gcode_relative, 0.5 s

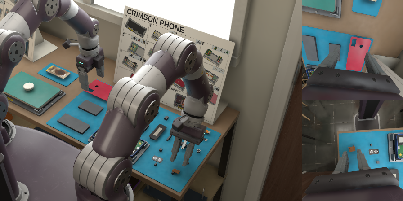R 389 -217 39, -46 -1 -89, -10 99 5, 29. L 525 216 68, 0 0 -100, 100 -2 0, 78. Base. Camera -397 -586 1066, 63 38 -67, 52 -85 1

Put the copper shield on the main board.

T1 G91 G1 X-7.8 Y-0.3 Z-3.2 A-0.1 B-0.2 C0.0 S29.0
